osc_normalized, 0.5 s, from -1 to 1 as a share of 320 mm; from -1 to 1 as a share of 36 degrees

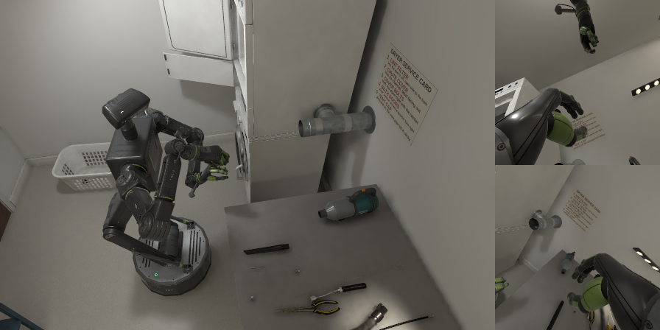R 419 -186 505, 30 7 -95, 92 25 30, 26, tips 15 26 124, 23 67 125, 7 67 125, -10 40 66, -22 39 59. L 429 -30 255, 98 -21 1, 1 0 -100, 22, tips 15 -28 125, 24 -65 125, 6 -66 125, -10 -40 66, -21 -39 60. Base. Camera 503 -1112 1492, 2 68 -73, 100 -6 -2

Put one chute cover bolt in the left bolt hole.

[-0.001, -0.003, 0.000, 0.000, 0.000, 0.000, 0.45, 0.000, 0.000, 0.000, 0.000, 0.000, 0.000, 0.000, 0.000, 0.000, 0.000, 0.000, 0.000, 0.000, 0.000, 0.000, 0.000, -0.002, 0.000, 0.000, 0.000, 0.000, 0.54, 0.000, 0.000, 0.000, 0.000, 0.000, 0.000, 0.000, 0.000, 0.000, 0.000, 0.000, 0.000, 0.000, 0.000, 0.000, 0.186, -0.390, -0.006]
